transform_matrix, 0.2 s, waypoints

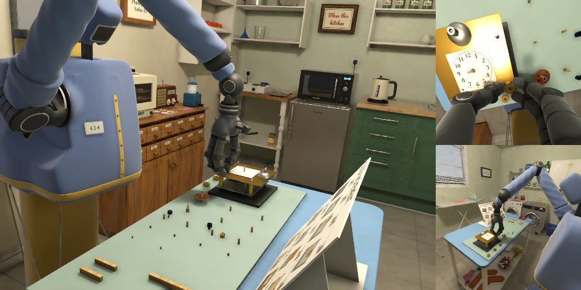R 568 132 104, -1 -1 -100, -16 -99 1, 12, tips 0 -18 177, 15 16 178, -15 17 178. Base. Camera 1141 -782 472, -53 81 -26, 82 57 8
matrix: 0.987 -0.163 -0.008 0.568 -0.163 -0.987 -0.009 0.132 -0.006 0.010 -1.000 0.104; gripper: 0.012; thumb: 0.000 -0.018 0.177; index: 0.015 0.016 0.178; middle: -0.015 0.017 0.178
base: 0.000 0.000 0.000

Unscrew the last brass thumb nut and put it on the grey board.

matrix: 0.963 0.269 -0.012 0.566 0.269 -0.963 -0.013 0.131 -0.015 0.009 -1.000 0.103; gripper: 0.001; thumb: 0.000 -0.009 0.174; index: 0.015 0.012 0.176; middle: -0.015 0.013 0.177
